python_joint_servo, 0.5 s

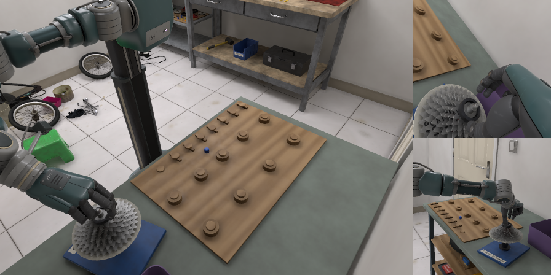R joints 81 99 -90 75 137 -53 -65, 433 -590 163, 19 8 -98, 90 38 21, 49, tips 15 12 124, 24 77 125, 6 76 125, -10 40 66, -21 39 60. Torso joints 712. Base. Camera 815 -719 653, -42 61 -67, 84 55 -4
arm.servo_j([1.410, 1.731, -1.563, 1.310, 2.391, -0.925, -1.133])
arm.gripper.move(0.049)
arm.move_thumb(0.015, 0.012, 0.124)
arm.move_index(0.024, 0.077, 0.125)
arm.move_middle(0.006, 0.076, 0.125)
arm.move_ring(-0.010, 0.040, 0.066)
arm.move_little(-0.021, 0.039, 0.060)
torso.move(0.712)
base.move(0.000, 0.000, 0.000)

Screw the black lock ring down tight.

arm.servo_j([1.414, 1.686, -1.538, 1.235, 2.364, -1.077, -1.225])
arm.gripper.move(0.044)
arm.move_thumb(0.015, 0.017, 0.124)
arm.move_index(0.024, 0.076, 0.125)
arm.move_middle(0.006, 0.077, 0.125)
arm.move_ring(-0.010, 0.040, 0.067)
